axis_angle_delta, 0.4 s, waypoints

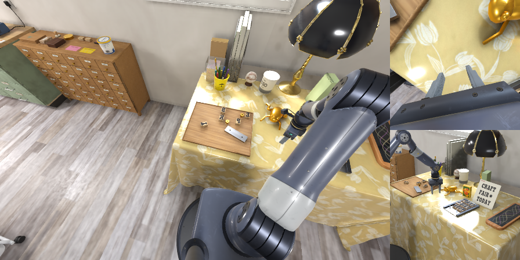R 530 -187 68, 1 -1 -100, 90 -43 1, 54. Base. Camera 10 171 751, 54 15 -83, 26 -96 0

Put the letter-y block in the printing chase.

position: 0.3 12.6 0.0; rotation: 0.05 0.03 -1.00 10.0
base: 0.0 0.0 0.0
